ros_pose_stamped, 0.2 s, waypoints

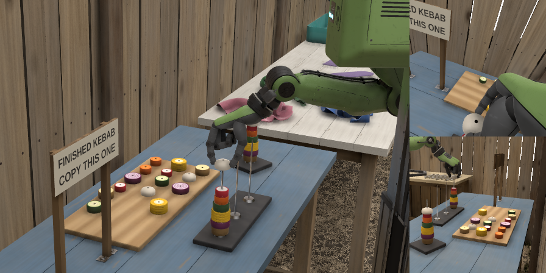R 312 -165 205, 15 30 -94, 89 -45 0, 19, tips 15 24 124, 15 70 125, 6 45 63, -10 43 56. Base. Camera 485 1280 802, -8 -93 -35, -100 8 3
pose: {position: {x: 0.3120, y: -0.1648, z: 0.2047}, orientation: {x: -0.839, y: -0.515, z: -0.147, w: 0.091}}
gripper: {position: 0.0188}
thumb: {thumb_x: 0.0150, thumb_y: 0.0235, thumb_z: 0.1240}
index: {index_x: 0.0154, index_y: 0.0698, index_z: 0.1253}
middle: {middle_x: 0.0063, middle_y: 0.0449, middle_z: 0.0625}
ring: {ring_x: -0.0099, ring_y: 0.0427, ring_z: 0.0556}
base: {forward: 0.0000, left: 0.0000, turn_left: 0.000}

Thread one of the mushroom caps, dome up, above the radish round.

pose: {position: {x: 0.3119, y: -0.1636, z: 0.1986}, orientation: {x: -0.839, y: -0.515, z: -0.147, w: 0.091}}
gripper: {position: 0.0038}
thumb: {thumb_x: 0.0153, thumb_y: 0.0324, thumb_z: 0.1224}
index: {index_x: 0.0162, index_y: 0.0620, index_z: 0.1238}
ring: {ring_x: -0.0098, ring_y: 0.0423, ring_z: 0.0559}
base: {forward: -0.0002, left: 0.0000, turn_left: 0.000}
